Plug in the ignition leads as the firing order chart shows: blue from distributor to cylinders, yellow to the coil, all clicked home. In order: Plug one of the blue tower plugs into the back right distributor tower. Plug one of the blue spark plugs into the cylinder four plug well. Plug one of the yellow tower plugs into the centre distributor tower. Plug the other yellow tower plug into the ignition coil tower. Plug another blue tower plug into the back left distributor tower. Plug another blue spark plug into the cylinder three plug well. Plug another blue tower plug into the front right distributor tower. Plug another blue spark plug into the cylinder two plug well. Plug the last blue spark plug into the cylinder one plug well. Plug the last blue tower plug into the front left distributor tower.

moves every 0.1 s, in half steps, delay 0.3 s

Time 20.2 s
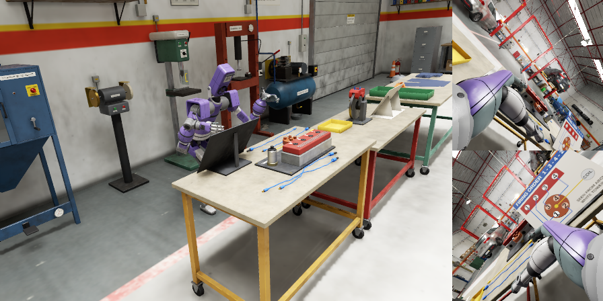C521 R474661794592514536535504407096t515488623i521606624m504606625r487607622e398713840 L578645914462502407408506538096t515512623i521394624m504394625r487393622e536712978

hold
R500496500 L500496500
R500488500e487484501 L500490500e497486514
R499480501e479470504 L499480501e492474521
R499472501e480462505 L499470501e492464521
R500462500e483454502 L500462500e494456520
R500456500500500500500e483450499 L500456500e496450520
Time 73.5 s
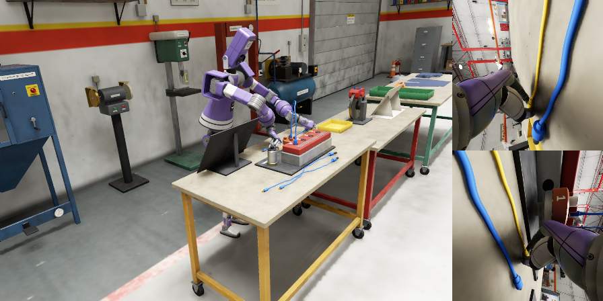C521 R560698753452566442577500436001t515537624i515561626m507545563r490538558e537615749 L654698852559559554433500574004t515469624i516445625m507455563r490459557e578637904

Lm500500499r500502501
hold
Lr500502501
Lr500502501
Lr500502501
Lr500502501
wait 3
R501480502505498497500 L499480498495498503500
R502458503510498494500 L496458497488496507500
R505438504517498490500 L495438496483494510500
R506428506521496488500e478436453 L493428495479492512500
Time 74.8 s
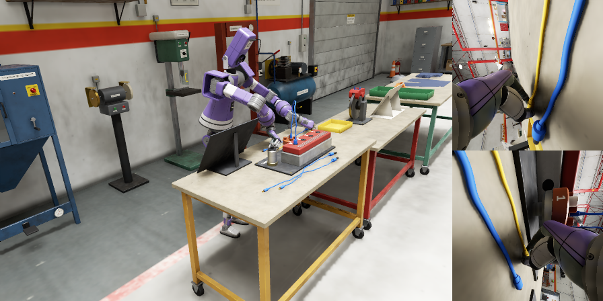C521 R560697753453567443577500437001t515537624i515561626m507545563r490538558e536613748 L654697852558561554432500573004t515469624i516445625m507455562r490462558e578637905

R512418505522494483500e471430452 L486418492472492511500
R519418505523494480500e464432452 L482418492469492510500
R524422502524494477500 L477422492468492509500
R528428501524494477500 L473428492466492510500
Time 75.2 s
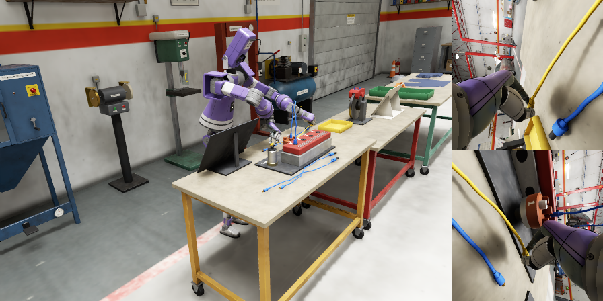C521 R562682755462579452580502439001t515537624i515561626m507545563r490538558e531600738 L652682850551574545428507569004t515469624i516445625m507455562r490462558e579630912

R530430500523494476500 L473428492466492510500
R530430500523494476500 L472428491465492508500e495466532
R530428500523494476500 L472428491465492508500
R530428500522494474500e449466474 L473430492465494508500
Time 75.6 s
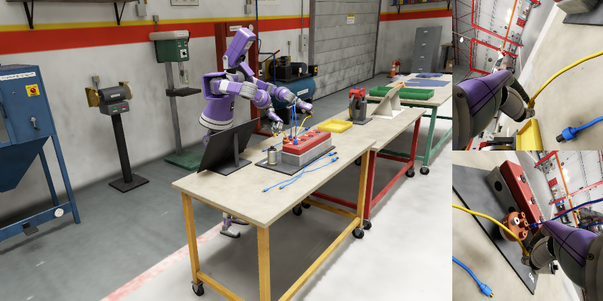C521 R569666756479592466582498443001t515537624i515561626m507545563r490538558e521589728 L646665848543586528423518562004t515469624i516445625m507455562r490462558e578623919

R530432500522494474500 L470432492465494508500
R532430500524494473500 L470430492465492508500
R530432500525494475500 L473432492465492508500
R529434498523494476500 L473434492467494507500
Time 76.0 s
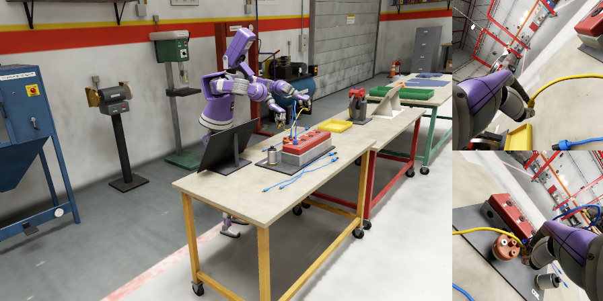C521 R575652756497598480584492446001t515537624i515561626m507545563r490538558e512584723 L640652845537592508420528553004t514469624i516445625m507455562r490462558e577618925

R525446500518496479500e464488488 L476446495473496506500
R516462500513496486500 L484462495481496506500
R509480500507498492500 L494480497
hold
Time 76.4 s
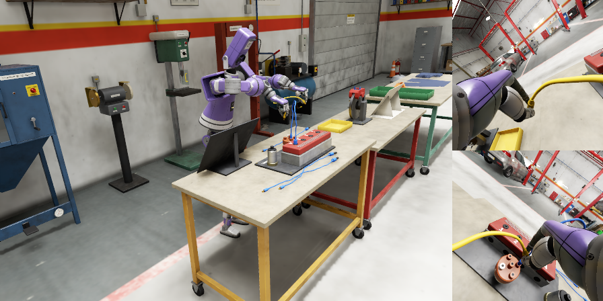C521 R583636757518598499584484448001t515537624i515561626m507545563r490538558e500580718 L633636842532593485415536539004t514469624i516445625m507455562r490462558e574611931

hold
L500500500
hold
hold
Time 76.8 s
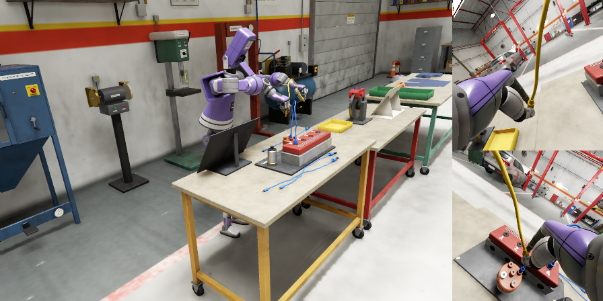C521 R584633757521598502584483448001t515537624i515561626m507545563r490538558e498580718 L632633842531593481414536537004t514469624i516445625m507455562r490462558e574610932

hold
hold
B497499500
B491496500
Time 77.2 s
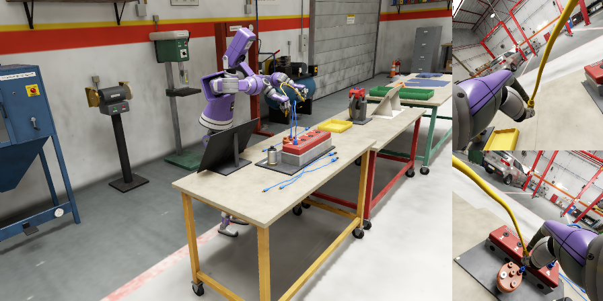C521 R584633757521598502584483448001t515537624i515561626m507545563r490538558e498580718 L632633842531593481414536537004t514469624i516445625m507455562r490462558e574610932

B483491499
R494496501500500500500 L494496501499500498500 B475487499
L493496499 B467483498
R497498499 B459479498
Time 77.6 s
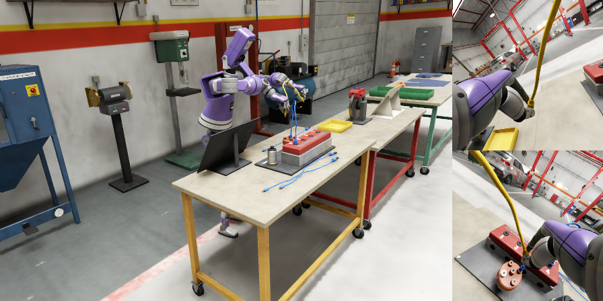C521 R581634757521598502584483448001t515537624i515561626m507545563r490538558e493580718 L628634842530593481414535537004t514469624i516445625m507455562r490462558e570610932

B454476498
B449473498
B444471497
B442470497
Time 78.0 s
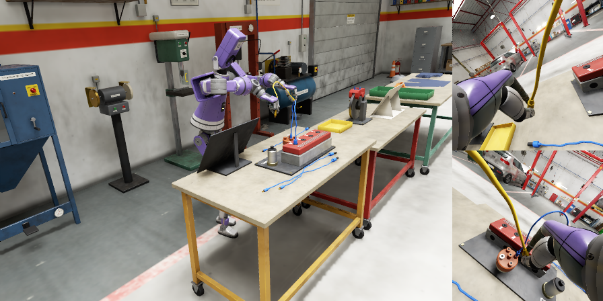C521 R561633757521598502583483448001t515537624i515561626m507545563r490538558e474580718 L609634841531593481415536537004t514469624i516445625m507455562r490462558e551610931

B441469497
B441469498
B440469498
B442470497
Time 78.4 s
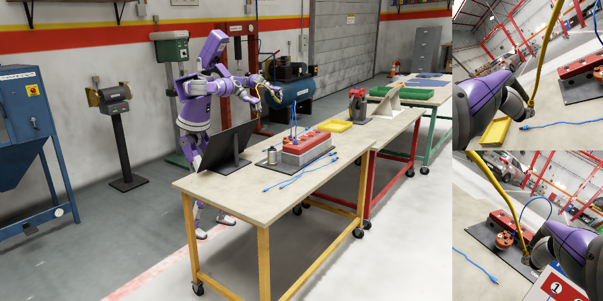C521 R531633756521598501583483447001t515537624i515561626m507545563r490538558e444580718 L580633840531593480415536538004t514469624i516445625m507455562r490462558e523610931

B447472497
B451474498
R504502500 B457478498
B461480498
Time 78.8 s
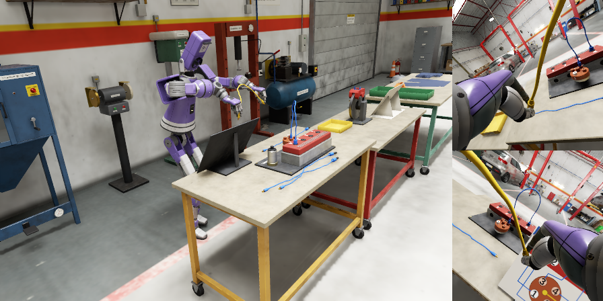C521 R501633755521598501583483446001t515537624i515561626m507545563r490538558e414580718 L550633839531593480415536539004t514469624i516445625m507455562r490462558e495610930

B468484499
B477488499
B486492499
B493496500
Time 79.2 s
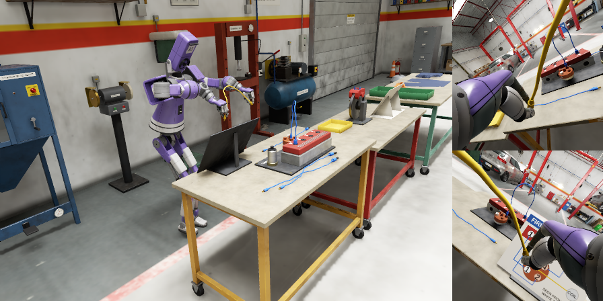C521 R481633755521598501582483446001t515537624i515561626m507545563r490538558e394580719 L531633839531593480416536539004t514469624i516445625m507455562r490462558e476610930

B498499500
B501498499
B501496497
B500493496
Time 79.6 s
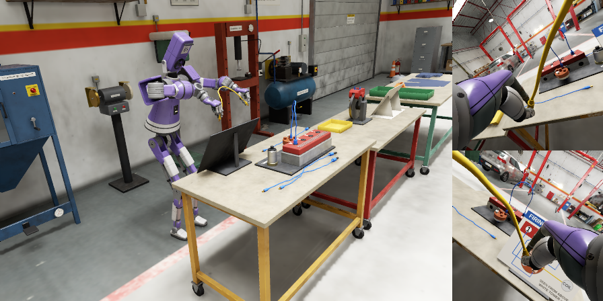C521 R477633755521598501582483446001t515537624i515561626m507545563r490538558e389580719 L527633839531593480416536539004t514469624i516445625m507455562r490462558e471610930

B499491495
B499489495
B500487494
B500485493
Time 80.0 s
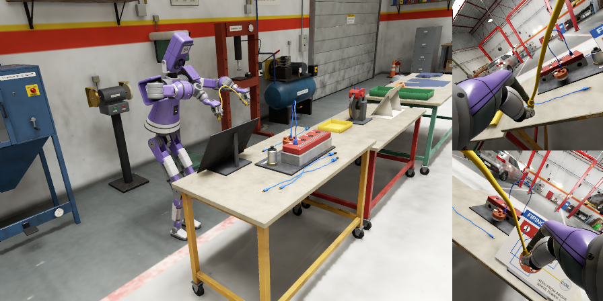C521 R475633752521598501582483445001t515537624i515561626m507545563r490538558e387580716 L526634835530593480416536540004t514469624i516445625m507455562r490462558e471610927

B500483491
B500481490
B500480490
B500479489
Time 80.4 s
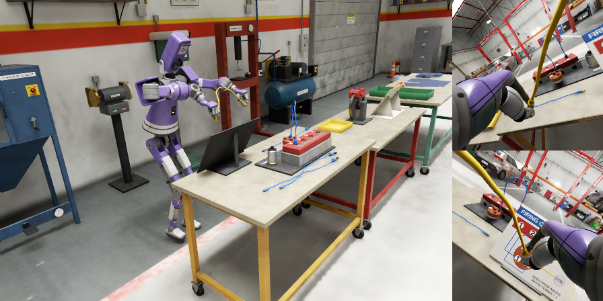C521 R470633744521598500580483443001t515537624i515561626m507545563r490538558e381580711 L523634826530593479417536542004t514469624i516445625m507455562r490462558e470610919

B500477488
B500475487
B500473486
B500472486
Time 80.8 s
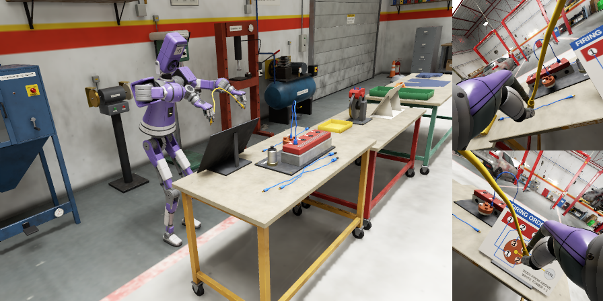C521 R462633733521598500578483440001t515537624i515561626m507545563r490538558e372580703 L517634813529593478418536545004t514469624i516445625m507455562r490462558e468610908

B500471485
B500469484
B499468483
B499466483
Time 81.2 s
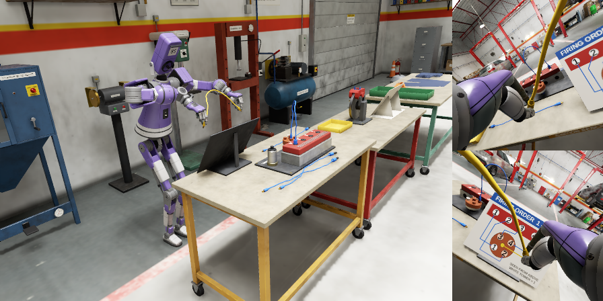C521 R451633719521598499576483437001t515537624i515561626m507545563r490538558e359580692 L510634796528593477420536549004t514469624i516445625m507455562r490462558e465610893

B500466483
B500465482
B500463481
B500462480
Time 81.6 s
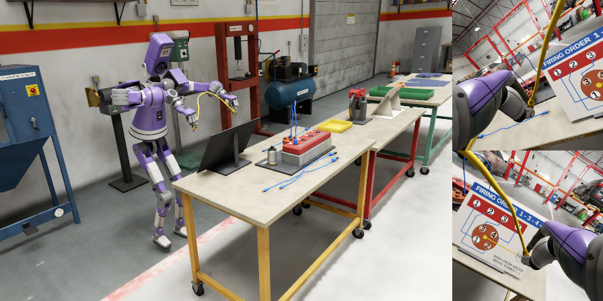C521 R437633703521598498572483433001t515537624i515561626m507545563r490538558e344580681 L500633777527593475423536553004t514469624i516445625m507455562r490462558e460610877

B500461480
B499461480
B499461480
B500461480
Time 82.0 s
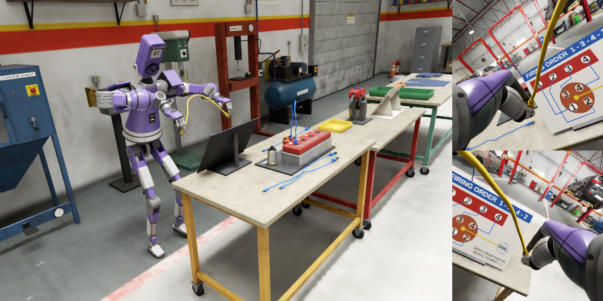C521 R420633685521598496568483429001t515537624i515561626m507545563r490538558e327580669 L487633755525593474426536557004t514469624i516445625m507455562r490462558e454610857

B500461480
B500461479
B499460479
B499460480
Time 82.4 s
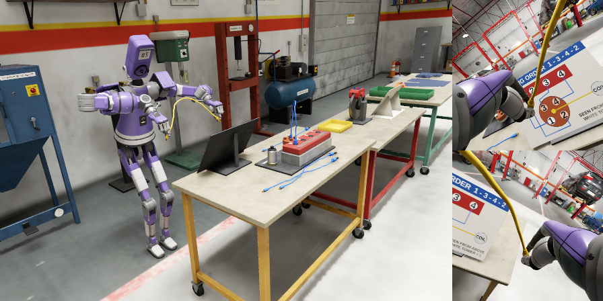C521 R402633669521598495564483425001t515537624i515561626m507545563r490538558e307580658 L473633734524593472430536562004t514469624i516445625m507455562r490462558e446610838

B500460480
B500461480
B500460479
B500461480
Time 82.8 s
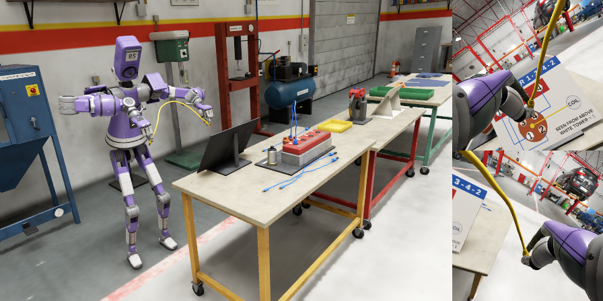C521 R381633653520598494559483421001t515537624i515561626m507545563r490538558e287580648 L457633714522593471434536566004t514469624i516445625m507455562r490462558e437610819

B499462480
B499463481
B500464481
B500464481
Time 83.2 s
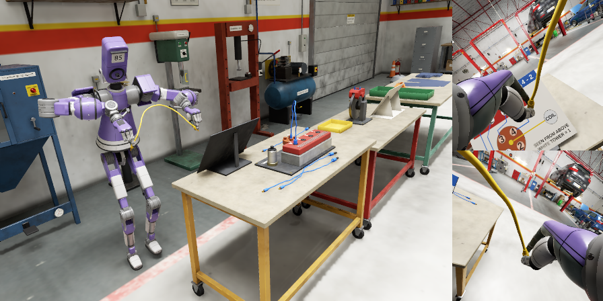C521 R361633638520598493553483417001t515537624i515561626m507545563r490538558e266580640 L440633694520593469438536570004t514469624i516445625m507455562r490462558e426610800

B500465482
B500466483
B500467484
B500468483
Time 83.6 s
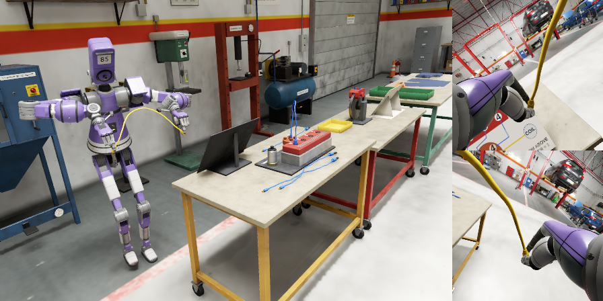C521 R341633625519598491549483414001t515537624i515561626m507545563r490538558e247580633 L424634677518593468443536573004t514469624i516445625m507455562r490462558e416610784

B500470484
B500471485
B500472486
B500474487
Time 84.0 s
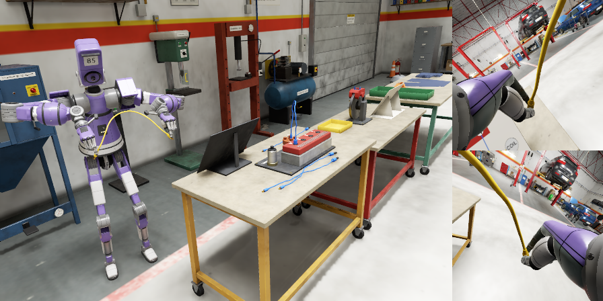C521 R323633616519598491544483412001t515537624i515561626m507545563r490538558e229580628 L408633663517593467446536576004t514469624i516445625m507455562r490462558e406610770

B500475487
B500477488
B500479489
B500480490
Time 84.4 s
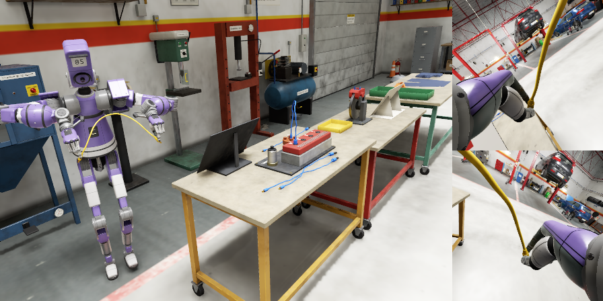C521 R308633608518598490540483410001t515537624i515561626m507545563r490538558e215580624 L395633652515593467450536578004t514469624i516445625m507455562r490462558e397610759

B500482491
B500484492
B500487493
B500488494
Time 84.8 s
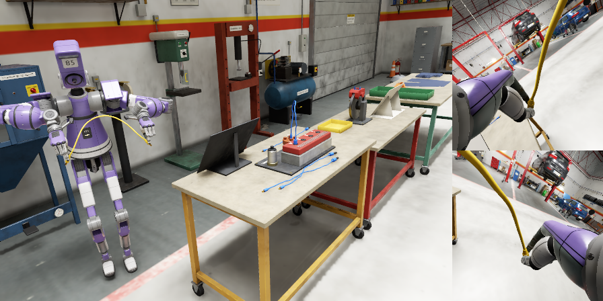C521 R296633603518598489538483409001t515537624i515561626m507545563r490538558e203580622 L385633644514593466452536580004t514469624i516445625m507455562r490462558e390610751

B500490495
B500492496
B500494497
B500496498
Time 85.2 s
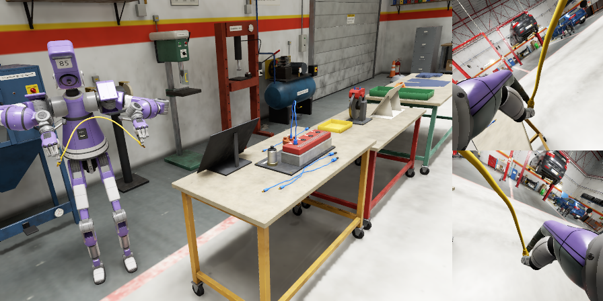C521 R289633600518598489536483408001t515537624i515561626m507545563r490538558e197580621 L378633639513593466454536581004t514469624i516445625m507455562r490462558e386610746

hold
hold
B504499501
B509498503
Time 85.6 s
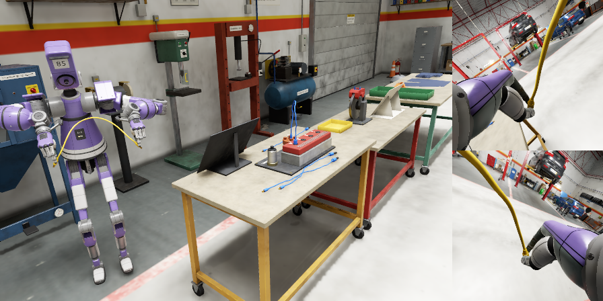C521 R287633599518598489535483408001t515537624i515561626m507545563r490538558e194580620 L376633638513593466454536581004t514469624i516445625m507455562r490462558e384610745

B513497504
B516495505
B520494506
B524494508
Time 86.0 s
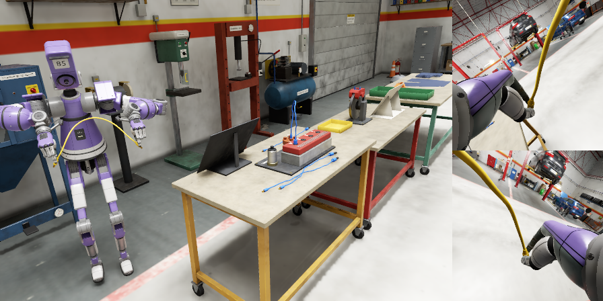C521 R288633596518598489536483408001t515537624i515561626m507545563r490538558e196580617 L377633635513593466454536581004t514469624i516445625m507455562r490462558e385610742

B527493509
B532492510
B535492511
B538491513
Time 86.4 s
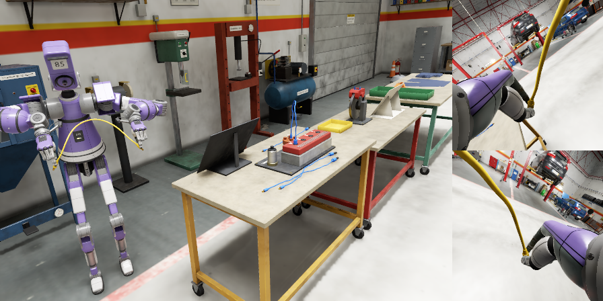C521 R293633587518598489538483409001t515537624i515561626m507545563r490538558e200580605 L381633628514593466452536580004t514469624i516445625m507455562r490462558e386610735

B541490514
B545489514
B547488515
B550487516
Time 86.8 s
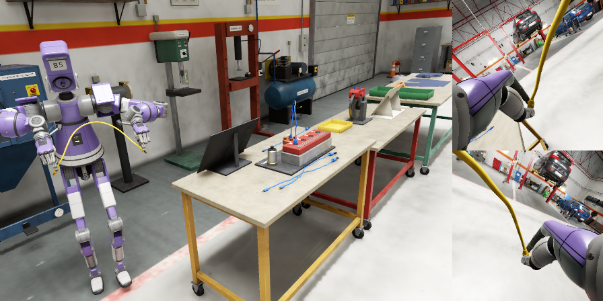C521 R302633571518598490541483411001t515537624i515561626m507545563r490538558e209580586 L389633616516593467449536578004t514469624i516445625m507455562r490462558e389610723

B553487517
B556487518
B559486519
B560485520
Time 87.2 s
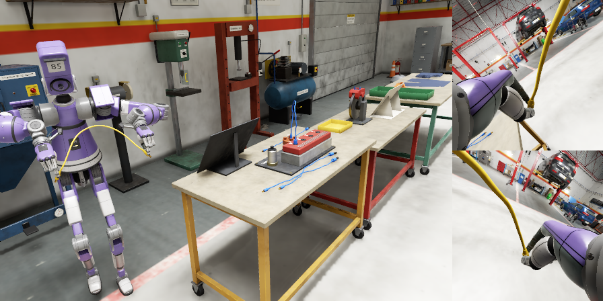C521 R314633551519598491546483413001t515537624i515561626m507545563r490538558e220580561 L398633600517593468445536575004t514469624i516445625m507455562r490462558e394610707

B562485520
B565485521
B567484522
B569484523
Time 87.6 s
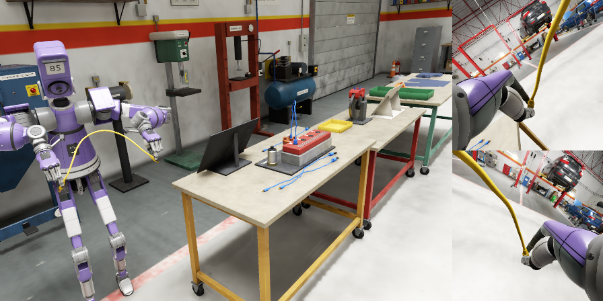C521 R331633528519598492551483416001t515537624i515561626m507545563r490538558e236580532 L411633581519593469441536572004t514469624i516445625m507455562r490462558e401610688

B568484522
B570483522
B570483522
B573483524
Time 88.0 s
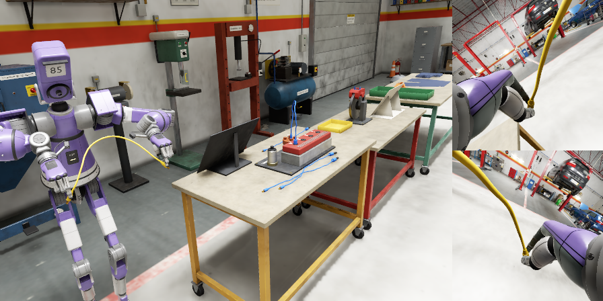C521 R351633502520598493557483419001t515537624i515561626m507545563r490538558e256580500 L428633561521593470436536567004t514469624i516445625m507455562r490462558e410610667

B571483523
B572483523
B571483523
B572483524
